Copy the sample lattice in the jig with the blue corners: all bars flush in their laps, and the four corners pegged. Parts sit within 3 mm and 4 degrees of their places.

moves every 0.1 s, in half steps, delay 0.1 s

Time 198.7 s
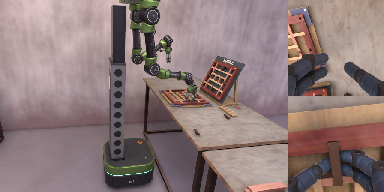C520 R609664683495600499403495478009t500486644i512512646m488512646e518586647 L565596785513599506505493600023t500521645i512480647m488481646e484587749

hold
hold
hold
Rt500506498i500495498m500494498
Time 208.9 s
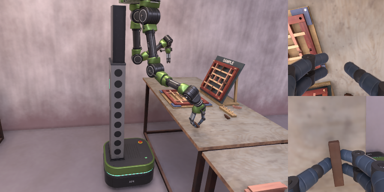C520 R594655566501600500403500476009t500488645i512513647m488514646e520584625 L565595785513599506505493600023t500521645i512480647m488481646e484587750

R478476658501470498500
R476488666501466498500
R476496668501462498500
R476498668501458498500
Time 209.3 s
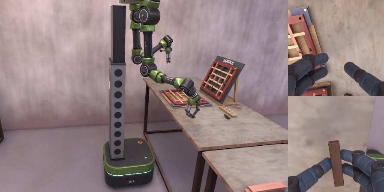C520 R590652592501600499409501458009t500488645i512513647m488514646e508587640 L565596785513599506505493600023t500521645i512480647m488481646e484587750

R476500668501454498500
R476500668501450498500
R476500668502446496500
R477500668503444497500
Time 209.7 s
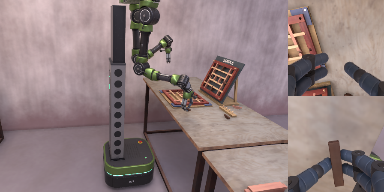C520 R586652620502600499424501435009t500488645i512513647m488514646e495586647 L565596785513599506505493600023t500521645i512480647m488481646e484587750

R477500668503440497500
R476500668503438499500
R476500666503436497500
R476500666503436497500
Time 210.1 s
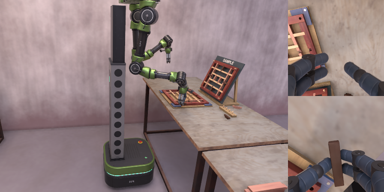C520 R583652649503600500452502413009t500488645i512513647m488514646e487585644 L565596785513599506505493600023t500521645i512480647m488481646e484587750

R478500666505436498500
R477500668504436500500
R477500668504440500500
R477500668504442500500
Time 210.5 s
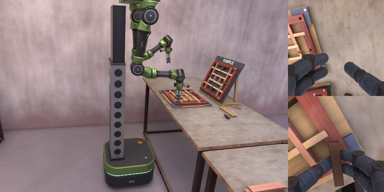C520 R579652676504600502486503401009t500488645i512513647m488514646e491586638 L565596785513599506505493600023t500521645i512480647m488481646e485587750

R476502666504448500500
R477504659504452500500
R480510637504462500500
R485518609504470500500
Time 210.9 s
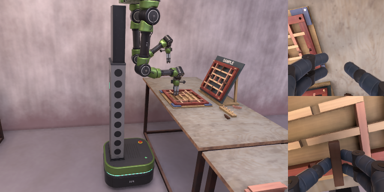C520 R575653703503600504514504401009t500488645i512513647m488514646e503587639 L565596785513599506505493600023t500521645i512480647m488481646e484587750

R490522570504482500500
R495524539504490500500t500513495i500486494
R498520516
R498518504
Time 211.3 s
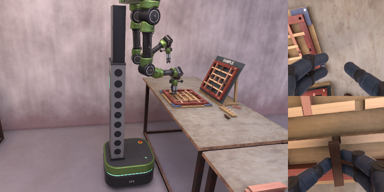C520 R574657712503600506523505403009t500487645i512513647m488513646e507587642 L565596785513599506505493600023t500521645i512480647m488481646e484587750

hold
hold
hold
hold
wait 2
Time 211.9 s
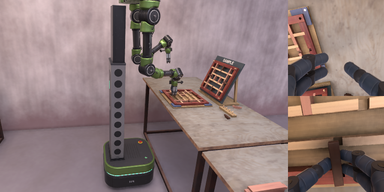C520 R574658712503600507523506403009t500487645i512513647m488513646e508587642 L565596785513599506505493600023t500521645i512480647m488481646e484587750

R499500497
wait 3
R499500497500502500500
R499502497500506500500
R499506497
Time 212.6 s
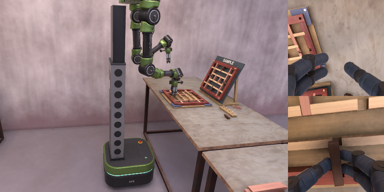C520 R574659712503600506522506403009t500487645i512513647m488513646e508587642 L565596785513599506505493600023t500521645i512480647m488481646e484587750

R499508497
R494508498
R493506497499500502500
R494510498498500506500
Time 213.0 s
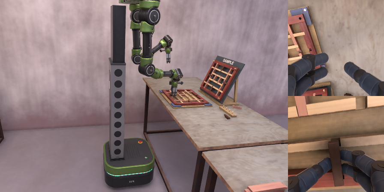C520 R574660712503600506520506402009t500487645i512513647m488513646e507587642 L565596785513599506505493600023t500521645i512480647m488481646e484587750

R500514500497500507500
R501512498
R502508496498500504500
R500504494497500501500
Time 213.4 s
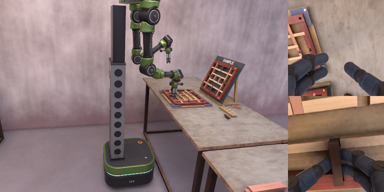C520 R574662711499600505520505402009t500487645i512513647m488513646e509587643 L565596785513599506505493600023t500521645i512480647m488481646e484587750

R500502496492500499500
R498504499486500496500
R497506503481500494500
R498508504484500496500
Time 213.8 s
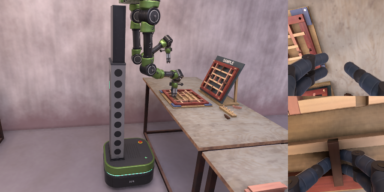C520 R574663711500600498520498402009t500487645i512512646m488513646e510587644 L565596785513599506505493600023t500521645i512480647m488481646e484587750

R498508504
R499508502
R498506499
hold
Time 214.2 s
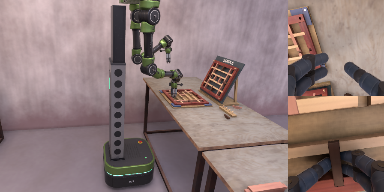C520 R574664711501600494520494402009t500487645i512512646m488513646e511587645 L565596785513599506505493600023t500521645i512480647m488481646e484587750

hold
hold
Rt500510496i500490496m500491497
Rt500503499i500497499m500497499
Rt500499500i500501500m500501500
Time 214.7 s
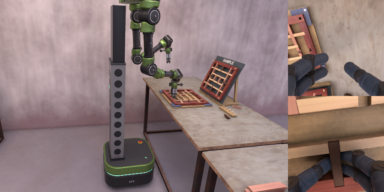C520 R574664711501600495520494402009t500487645i512513647m488514647e511587645 L565596785513599506505493600023t500521645i512480647m488481646e484587750

Rt500497500i500502500m500502500
Rt500496500i500502499m500503499
Rt500495500i500503499m500504499
Rt500493501i500505500m500504500
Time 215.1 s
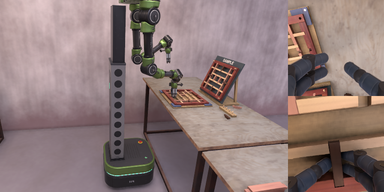C520 R574665711501600494520494402014t500485644i512516646m488517646e511587645 L565596785513599506505493600023t500521645i512480647m488481646e484587750

Rt500492501i500504500
Rt500492502
R496494498t500493502
R499484497t500494502
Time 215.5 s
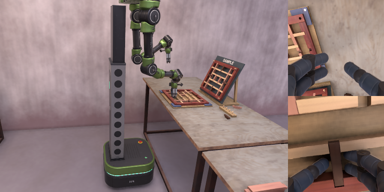C520 R574664711501600495520494402023t500479645i512520646m488520646e511587645 L565596785513599506505493600023t500521645i512480647m488481646e484587750

R502466494500502500500
R509448489500506500500t500501500
R528428470500518500500t500503499
R549412451500532500500
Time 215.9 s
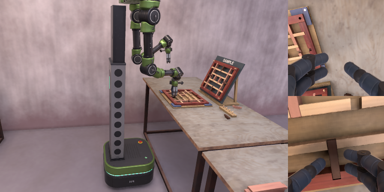C520 R576657710501600494516494402026t500477646i512520646m488520646e510587644 L565596785513599506505493600023t500521645i512480647m488481646e484587750

R577398424502548501500
R596390404502560501500t500501500
R611384390502566501500t500501500
R617380386500568500500
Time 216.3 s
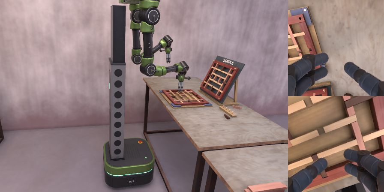C520 R591639696499600496485496401024t500479645i512520646m488520646e511587643 L565596785513599506505494600023t500521645i512480647m488481646e484587750

R620376383501568498500
R620376383499566497500
R618380382499564497500
R618386383500562500500
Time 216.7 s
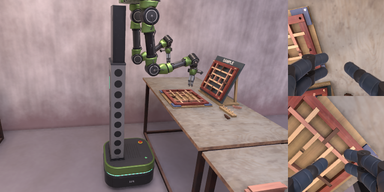C520 R611619676498600498449497414023t500479645i512520646m488520646e522585645 L565596785513599506505493600023t500521645i512480647m488481646e484587750

R618396383500560500500
R621408381501558498500
R620424383499556497500
R618440382499554497500
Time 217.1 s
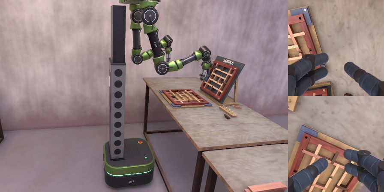C520 R632603657498600499423498436023t500479645i512520646m488520646e540581643 L565596785513599506505493600023t500521645i512480647m488481646e484587749

R618460384499550497500
R618476384500548496500
R618490384500546496500
R613496389500544496500
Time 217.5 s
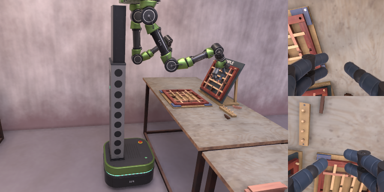C520 R652598637498600500408499461023t500479645i512520646m488520646e556573637 L565596785513599506505493600023t500521645i512480647m488481646e484587749

R600498401499538497500
R581498419499530497500
R555498445497520497500
R533498468497512497500
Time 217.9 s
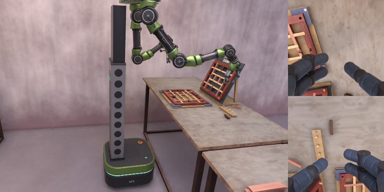C520 R667598623499600501402499479023t500479645i512520646m488520646e568563632 L565596785513599506505493600023t500521645i512480647m488481646e484587749

hold
hold
hold
hold
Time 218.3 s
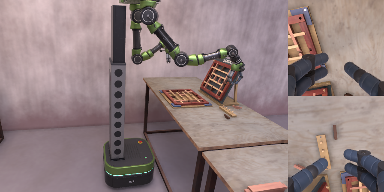C520 R669598621500600500402500482023t500479645i512520646m488520646e569562631 L565596785513599506505493600023t500521645i512480647m488481646e484587749

hold
hold
hold
R497498503
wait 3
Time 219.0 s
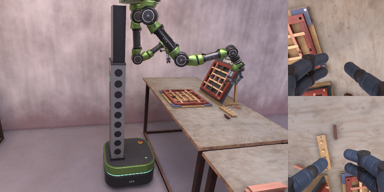C520 R669598621500600500402500482023t500479645i512520646m488520646e569562631 L565596785513599506505493600023t500521645i512480647m488481646e484587749

hold
R497502501 L497504501
R497512501e503512499 L497514501e500514500
R497526501e503526499 L497526501e500528500
R497538501e503540499 L497540501e502542501
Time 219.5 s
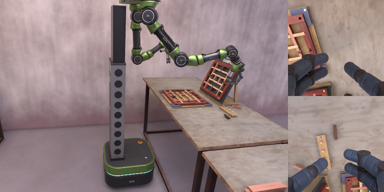C520 R669600621500600500402500482023t500479645i512520646m488520646e569564631 L565598785513599506505493600023t500521645i512480647m488481646e484588749

R497550501e503546499 L497550501e500548500
R497560501e500550500 L498562499e494552500
R497558501e500552500 L498560499e496552498
R497554501e502550501 L498556499e500552500
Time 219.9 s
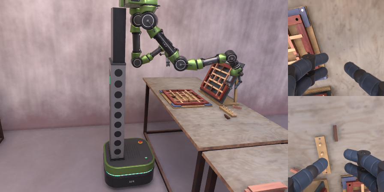C520 R669610621500600500402500482023t500479645i512520646m488520646e568573631 L565607785513599506505493600023t500521645i512480647m488481646e483597749

R497550501e503550499 L497550501e502552501
R497550501e503550499 L497552501e502552501
R497548501e503550499 L497550501e502552501
R497550501e503550499 L497552501e502552501
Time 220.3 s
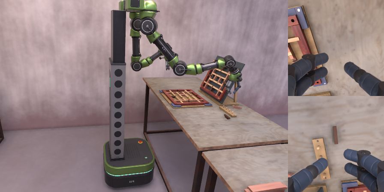C520 R669619621500600500402500482023t500479645i512520646m488520646e568581631 L565616785513599506505493600023t500521645i512480647m488481646e483605749

R497548501e503550499 L497550501e502552501
R497548501e503550499 L497548501e502552501
R497550501e503550499 L497550501e502552501
R498548499e503550499 L497548501e502552501
